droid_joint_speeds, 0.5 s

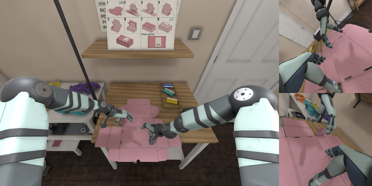R joints 115 21 30 119 3 24 -33, 447 -42 837, -10 24 -97, 90 45 1, 81, tips 13 -10 103, 18 89 104, 3 89 105, -11 90 102. L joints 122 14 9 96 -25 -17 -72, 510 100 871, 1 -4 -100, -28 96 -4, 81, tips 13 11 103, 18 -89 104, 4 -90 105, -11 -90 102. Torso joints 716. Base. Head 0 42. Camera 138 0 1456, 74 0 -67, 0 -100 0

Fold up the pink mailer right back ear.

[0.03, 0.75, -0.19, -0.15, -0.25, -0.69, 0.17, 0.00, 0.000, 0.000, 0.000, 0.000, 0.000, 0.000, 0.000, 0.000, 0.000, 0.000, 0.000, 0.000, 0.18, -0.32, 0.39, 0.70, 0.62, 1.18, 0.98, 0.00, 0.000, 0.000, 0.000, 0.000, 0.000, 0.000, 0.000, 0.000, 0.000, 0.000, 0.000, 0.000, 0.000, 0.000, 0.000, 0.000, 0.00, 0.00]
